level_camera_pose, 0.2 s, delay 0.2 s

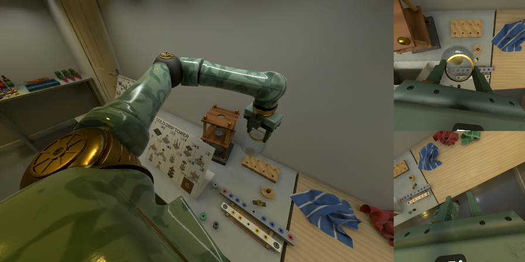R 484 202 -202, 30 92 24, 62 0 -78, 34. L 238 344 386, 18 97 15, 62 0 -79, 61. Base. Head 51 40. Camera 703, 0 65 76, 100 0 0
R621550199530592524562500422034 L560586347518597515562500421061 B500500500 E500500

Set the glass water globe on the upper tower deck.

L555564357517597516566501424051
